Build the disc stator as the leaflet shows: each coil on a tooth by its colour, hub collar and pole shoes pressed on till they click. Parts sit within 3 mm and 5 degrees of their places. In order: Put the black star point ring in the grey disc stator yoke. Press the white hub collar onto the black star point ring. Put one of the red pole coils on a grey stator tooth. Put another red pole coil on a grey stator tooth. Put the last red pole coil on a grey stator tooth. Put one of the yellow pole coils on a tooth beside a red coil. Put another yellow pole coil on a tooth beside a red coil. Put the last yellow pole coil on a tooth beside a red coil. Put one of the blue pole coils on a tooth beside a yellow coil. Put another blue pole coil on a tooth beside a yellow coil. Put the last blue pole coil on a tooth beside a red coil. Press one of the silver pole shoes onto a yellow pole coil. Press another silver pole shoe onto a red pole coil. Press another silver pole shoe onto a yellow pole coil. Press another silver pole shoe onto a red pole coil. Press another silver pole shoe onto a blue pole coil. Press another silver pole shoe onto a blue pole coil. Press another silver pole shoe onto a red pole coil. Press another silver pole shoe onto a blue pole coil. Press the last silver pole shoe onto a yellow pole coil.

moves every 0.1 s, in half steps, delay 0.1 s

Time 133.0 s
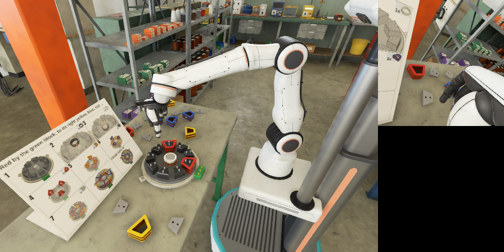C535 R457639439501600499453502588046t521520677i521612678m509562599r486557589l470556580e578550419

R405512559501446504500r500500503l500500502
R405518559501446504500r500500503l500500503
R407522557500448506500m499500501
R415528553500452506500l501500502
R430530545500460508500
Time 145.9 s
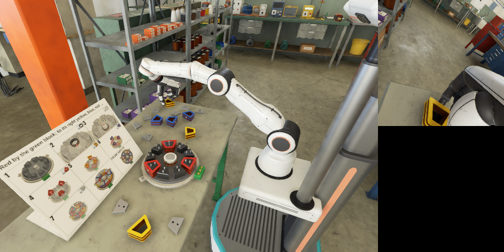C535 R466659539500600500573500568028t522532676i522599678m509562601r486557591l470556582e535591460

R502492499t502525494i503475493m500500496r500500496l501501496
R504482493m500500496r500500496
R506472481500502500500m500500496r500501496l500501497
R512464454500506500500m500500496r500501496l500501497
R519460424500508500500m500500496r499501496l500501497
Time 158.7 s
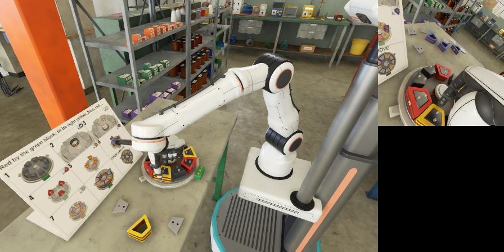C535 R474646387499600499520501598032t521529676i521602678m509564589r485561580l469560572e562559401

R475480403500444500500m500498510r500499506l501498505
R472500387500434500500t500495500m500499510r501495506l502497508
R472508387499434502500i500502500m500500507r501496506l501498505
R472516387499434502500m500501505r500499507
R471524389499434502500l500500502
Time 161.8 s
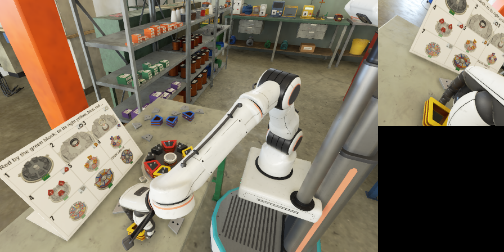C535 R462657335500600499425500566027t521532676i521599678m509562596r486557586l470557577e562564386

R505438564m500500496r500501496l500501497
R504442591500502500500m500501496r499501497l500501497
R505452608
R506464617500502500500m500502498r499502498l500501499
R505468621
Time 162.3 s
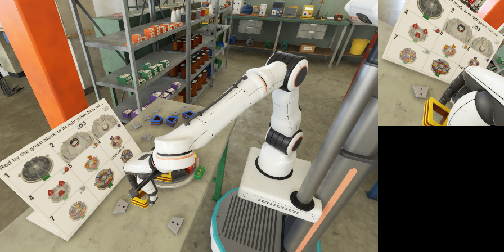C535 R462643356500600499426501567027t521533676i521599678m509563590r486558581l469558573e570556398

R505474621
R505480621502502499500r500502499
R505484621502504501500
R507488621
R506492623502502501500
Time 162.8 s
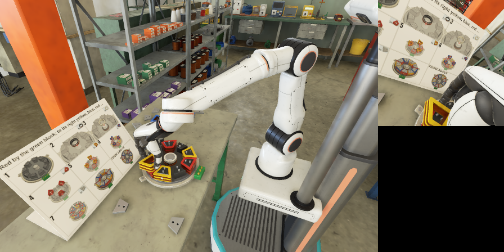C535 R463638393500600498427501568028t521533676i521599678m509564589r486561580l469559572e585549415

R506498619
R505504612502502501500
R506510598
R504514568504502501500
R503514537
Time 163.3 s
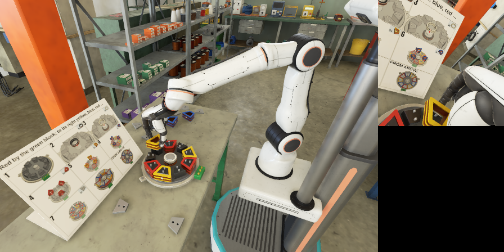C535 R464640419500600497427502568028t521533676i521600678m509564589r486561580l469559572e590548419

R502508513502502501500
hold
R500498500
hold
hold
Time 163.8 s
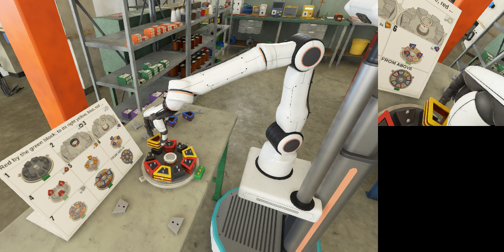C535 R464642422500600498428501569028t521533676i521599678m509564589r486561580l469559572e590548419

hold
R502504499502500501500
R501510496502498501500
R501516498
R502518501
R502518501
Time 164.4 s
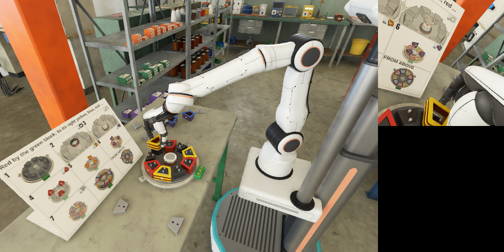C535 R464644421500600499427500568028t521533676i521599678m509564589r486561580l469559572e589548419

R502518501
R502522501
R501526502
R501524502
R502518501
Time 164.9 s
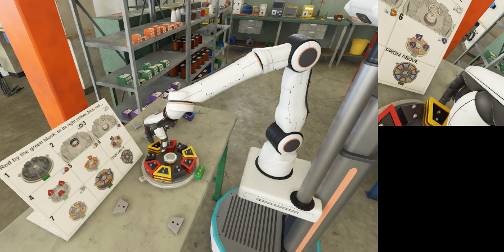C535 R464651421500600499427501569028t521533676i521599678m509564589r486561580l469559572e587549419

R502508501
hold
hold
Rt501518496i503481496
R502494501t500506499i501494499
R502482501t500499500i500501500
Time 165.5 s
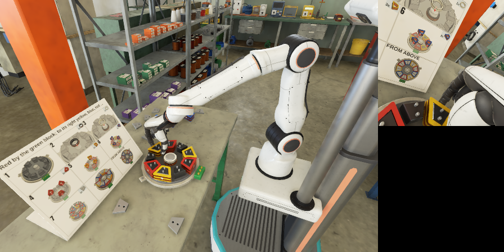C535 R464654422500600499427500569028t521532676i522600678m509564589r486561580l469559572e586549419

R501466502t500499500
R501444517t500499500i500501500
R500432535500498500500t500498500i500502500
R495448572500494500500t500493500i500508500m500498507r500500504l500499502
R489476603500492500500t500490500i500511500m500497510r500499506l501497508
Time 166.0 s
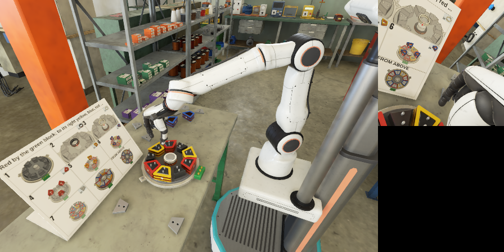C535 R463641430500600499426500567035t521528676i521605678m509563591r486561581l469559573e591548420

R488492620500492500500m500498511r500498505l501498505
R488500620502492501500m499500508r500495506l502497505
R488508620502492501500m499501505r500497506l501498504
R489514618501492502500t500499500m500501503r500499507
R491518619503492503500m500500502r500500503l500500502
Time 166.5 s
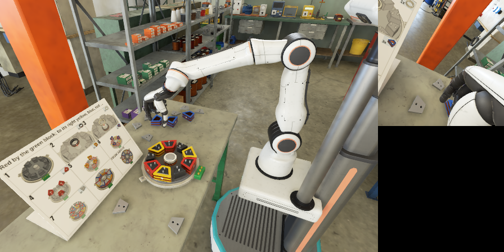C535 R460641459501600499421502561046t521520676i521613678m509562604r486557590l470554582e587549423

R491522619503492503500r500500502l500501502
R490528608502494501500r500500501
R491532591502496501500l500501502
R495532559503496503500
R501526532
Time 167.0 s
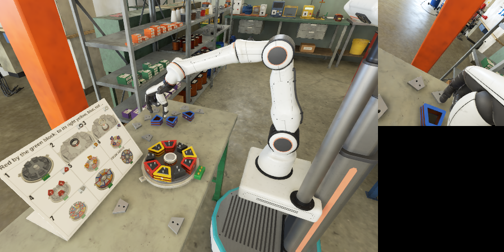C535 R456648487501600499417502555046t521520676i521613678m509562605r486557593l469555584e577551432

R503514511l501500500
R501504502
hold
hold
hold
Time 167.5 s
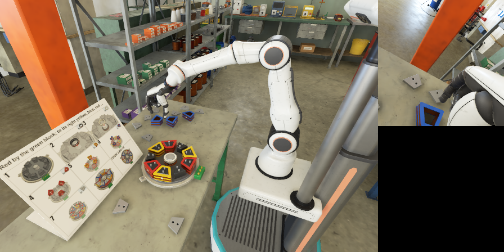C535 R456651489500600500416500555046t521520676i521613678m509562605r486557594l470556585e575552433

hold
R502498499
R501498496
hold
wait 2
R499510498t500506500i500495500
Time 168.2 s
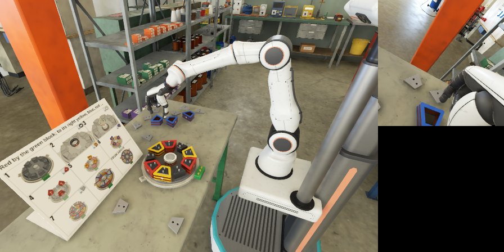C535 R456651489500600500416500555046t521520676i521613678m509562605r486557594l470556585e575552433

R495522496
R497530497i500495500
R500530500500500500500t500504500i500495500
R502524501t500504500i500495500
R502512501t500504500i500495500
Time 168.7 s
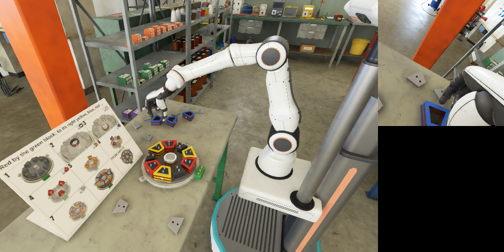C535 R455658488500600500416500555036t521527676i522606678m509562605r486557594l470556585e572553435

R502502499t500504500i500495500
R502500499t500504500i500495500
Rt501500500i500499500
Rt501509498i501491498m500500498r500501498l500500498
Rt502518497i502482496m500500495r500500496l500500496
Rt502524495i503476494r500500496l501501496
